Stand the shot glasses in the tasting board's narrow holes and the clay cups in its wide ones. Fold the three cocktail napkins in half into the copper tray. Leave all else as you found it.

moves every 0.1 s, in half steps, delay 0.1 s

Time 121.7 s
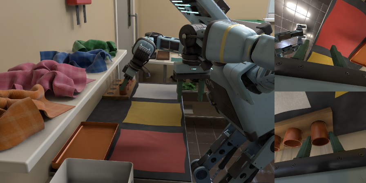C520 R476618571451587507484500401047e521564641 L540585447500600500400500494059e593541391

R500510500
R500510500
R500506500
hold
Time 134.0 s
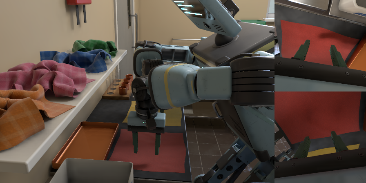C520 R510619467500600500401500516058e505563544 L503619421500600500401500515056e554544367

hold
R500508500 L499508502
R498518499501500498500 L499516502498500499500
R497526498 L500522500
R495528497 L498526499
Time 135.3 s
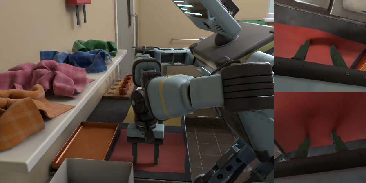C520 R509630467500600500401500515058e505569543 L502629421500600499401500516056e551547368

R500504500500500500497
L500504500
hold
hold
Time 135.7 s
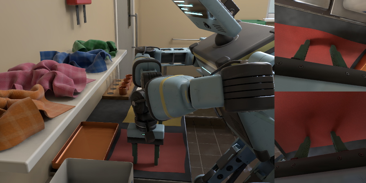C520 R509630467500600500401500516055e505569543 L502629421500600499401500516056e551547368

hold
hold
R500504500500500500490 L500504500500500500490
R500504500500500500490 L500504500500500500490
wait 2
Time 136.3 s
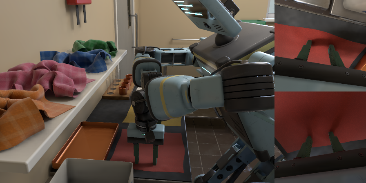C520 R509630467500600500401500515046e505569543 L502629421500600499401500516047e551547368

R499504502500502500492 L498504499500500500490
L500504500500500500490
R499504502500500500500 L500504500
L500504500500500500504
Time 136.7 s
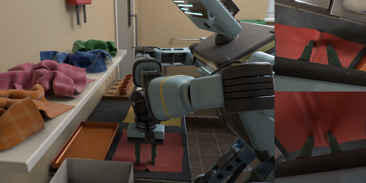C520 R509630467500600500401500516039e505569543 L502629421500600499401500516037e551547368

hold
R499504502500500500490 L500504500500500500492
R499504502500500500490 L500504500500500500490
R500504500500500500503
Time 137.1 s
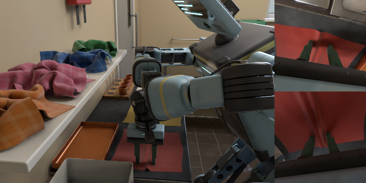C520 R509630467500600500401500516029e505569543 L502629421500600499401500516034e551547368

hold
R500504500501500498490 L498504499500500500490
R500504500501500498490 L498504499500500500490
hold
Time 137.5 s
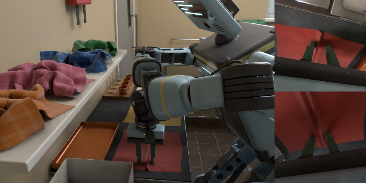C520 R509630467500600500401500516030e505569543 L502629421500600500401500516030e551547368

L500504500500500500503
R500504500500500500490 L501504498500500500493
R500504500500500500490 L501504498500500500490
R500504500500500500497
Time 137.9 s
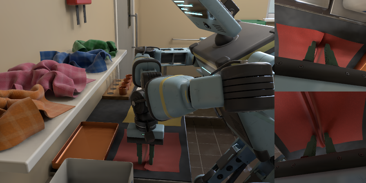C520 R509630467500600500401500516019e505569543 L502629421500600500401500516022e551547368

R500504500500500500504
R500504500500500500492 L498504499500500500492
R500504500500500500492 L500504500500500500492
L500504500500500500505
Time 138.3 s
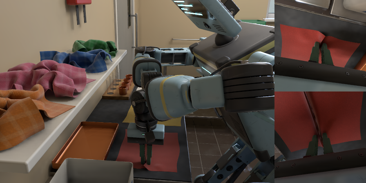C520 R509630467500600500401500516007e505569543 L502629421500600500401500516005e551547368

R499504502500500500504
R499504502500500500495 L501504498500500500495
L501504498500500500495
hold
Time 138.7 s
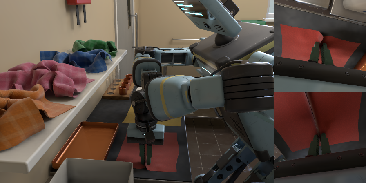C520 R509630467500600499401500516004e505569543 L502629421500600500401500516004e551547368

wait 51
R500498500 L498500499
R500492500503500499500 L498494499499500497500
R500482500 L498484499
R500472500 L499472502
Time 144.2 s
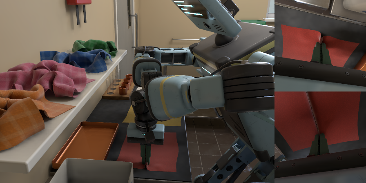C520 R509629467500600500401500516002e505568543 L502628421501600500401501516002e551547368

R500462500 L500460500
R500454500 L500454500e512488496
R500452500 L498452499
R501450498500498500500 L498452499
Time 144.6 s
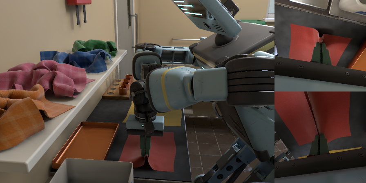C520 R509623467500600500401500516002e505564543 L502621421501600500401501516002e553544368

R500450500 L497450501499500502500
R497452501501500503500 L499452502500500504500
R494454501502500508500 L494452501502500508500
R491456499501500513500 L490456501502500511500
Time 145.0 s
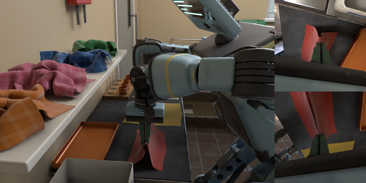C520 R509612467500600500401500515002e506558543 L502610421500600500401500516002e556540368

R488466500502500516500 L488468500502500516500
R486478500504500517500 L487478501503500518500
R486486500504498519500 L487484501503498518500
R487488499503498521500 L486488500503498518500
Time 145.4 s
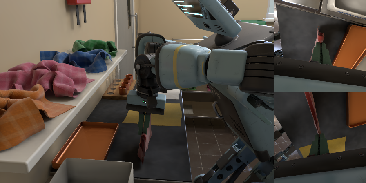C520 R506603467488599502402488515002e508552541 L499602422488599502402488516002e560538366

R487488499503500518500 L486490500504500519500
R486488500503500518500 L487488501504500519500
R486490500504500519500 L487488501503500518500
R486490500503498521500 L487488501503500518500e513512487
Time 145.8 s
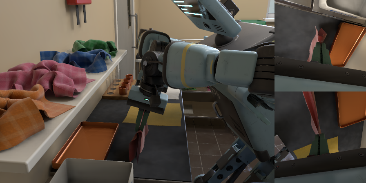C520 R503600466474596504405473514002e509548540 L496599422474596504405473514002e564538364

R486490500501498520500 L486490500503500521500
R484488499503500518500 L486490500503500521500
R483490501503500518500 L484490502503500518500
R483492501503500518500 L483492501503498518500
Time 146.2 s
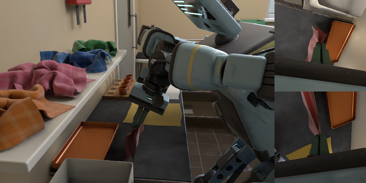C520 R500597466460591506410459513002e511544539 L493596422459591506410459514002e567540361

R480494501501498520500 L482494503503500518500
R477494502503498521500 L480496501503500518500
R475496503503500518500e508484495 L477498502504500519500
R475498503503500518500 L475498503504500519500
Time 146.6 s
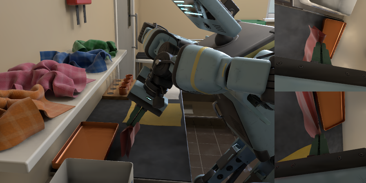C520 R495596467446584507417446511002e512541538 L489595422447585507416447512002e568542360

R475500503503500518500 L475498503503500518500
R473500502501500520500 L475498503501500520500
R473500502501500520500 L473500502503500521500
R473500502504498519500 L473502502504500519500
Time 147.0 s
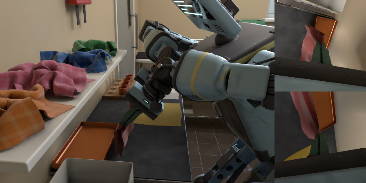C520 R489596467435576509425434510002e513539537 L483594423435576509425435511002e568544359

R472500503504498519500 L473500504503500518500
R472498503501500520500 L473500504503500518500
R472498503501500520500 L473500504501500520500
R473500502503500518500 L475500503503498518500
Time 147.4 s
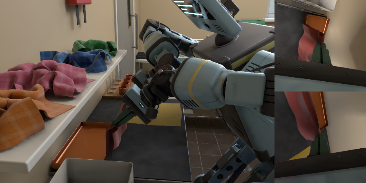C520 R483596468425565510436424508002e514539535 L477595423425565510435424509002e567547358

R477500502502500516500 L480500501502500516500
R483500501501500513500 L483500501501500513500
R490500501502500508500 L489500502502500508500
R493500500501500506500 L493498500501500506500
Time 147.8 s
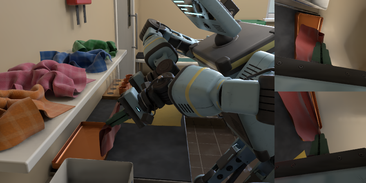C520 R478596468417555511445417507002e514539534 L472595424418556511445417508002e565549358

hold
L500500500
hold
hold
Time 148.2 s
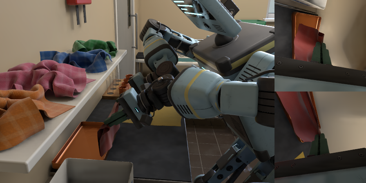C520 R477596468416553511447415506002e514539533 L471595424416554511447416507002e565550358

hold
hold
hold
hold
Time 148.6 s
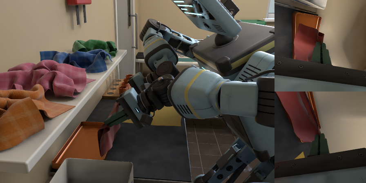C520 R477596468416553511447415506002e514539533 L472595424416554511447416507002e565550358

hold
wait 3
R494500501 L496500500
R489500502497500501500 L490500501
R482500503 L482502503
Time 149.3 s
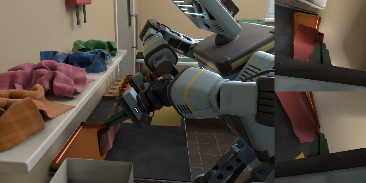C520 R477596469416553511447415507002e514539533 L471595424416554511447416507002e564550358

R475500505 L473500504
R465500506 L463500505e475502513
R456500505 L456500505501500503500
R452500507 L455500504
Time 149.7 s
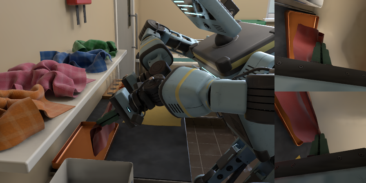C520 R470596470416553511447415507002e513540535 L464595425416554511447416507002e560550361

R452500507 L453498506
R455500507 L453500506
R453502506 L453504506
R453506506 L455506504
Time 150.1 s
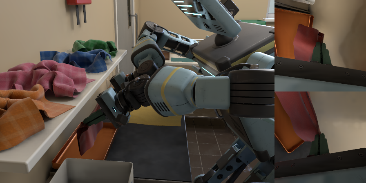C520 R461596471416553511447415507002e512542537 L455595426416553511448415507002e554549365

R455510507 L456510505
R455510507 L456512505
R455510504 L455512507
R455512504 L455512507e470510524
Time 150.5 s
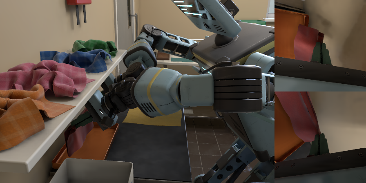C520 R449598473416553511447415507002e510545538 L444597427416553511448415507002e547548371

R458514506 L457514503e470514524
R469516504 L470516502e478516516
R483520501 L483518504e487512509
R493516500 L493514500
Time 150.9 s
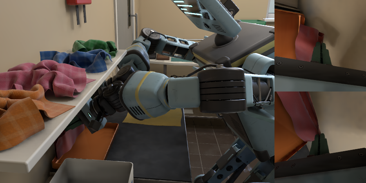C520 R441601474416553511447415507002e509549538 L436600428416553511447415507002e541551376

R500512500 L498512499
L500506500
R500502500
hold
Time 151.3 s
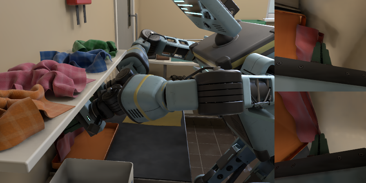C520 R441604474416553511447415507002e509550537 L435603428416553511448415507002e540552376

R500500500
hold
hold
hold
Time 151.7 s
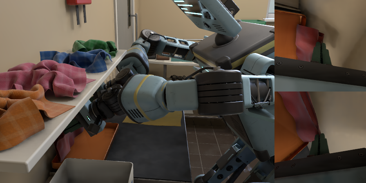C520 R441604474416553511447415507002e509550537 L435603428416553511448415507002e540552376

hold
hold
hold
hold
R503500499 L503500499
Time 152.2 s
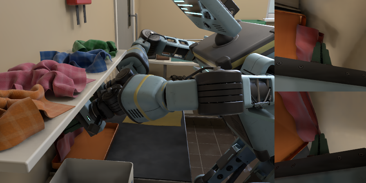C520 R441604474416553511447415507002e509550537 L435603428416553511448415507002e540552376

R506500499 L506500499498498499500
R511500498 L510500499
R517502499 L516500501
R523504498501500498500 L524502496501500498500
